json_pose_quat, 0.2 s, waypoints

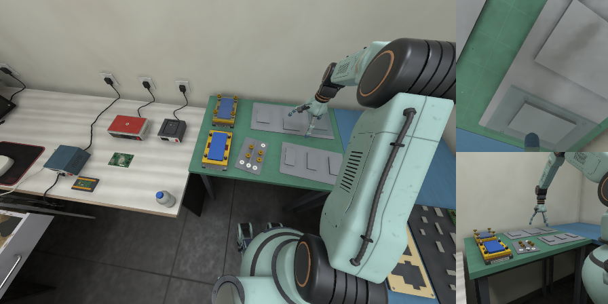R 537 -180 912, 0 0 -100, 99 -16 0, 142, tips 0 -84 146, 72 42 146, -72 42 146. Base. Camera 38 210 1503, 49 0 -87, -1 -100 0
{"arm": {"position": [0.537, -0.180, 0.912], "rotation": [0.002, -0.762, -0.648, -0.002], "gripper": 0.142, "thumb": [0.000, -0.084, 0.146], "index": [0.072, 0.042, 0.146], "middle": [-0.072, 0.042, 0.146]}, "base": [0.000, 0.000, 0.000]}

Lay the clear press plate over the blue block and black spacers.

{"arm": {"position": [0.554, -0.235, 0.905], "rotation": [0.000, -0.763, -0.646, -0.001], "thumb": [0.000, -0.084, 0.145]}}
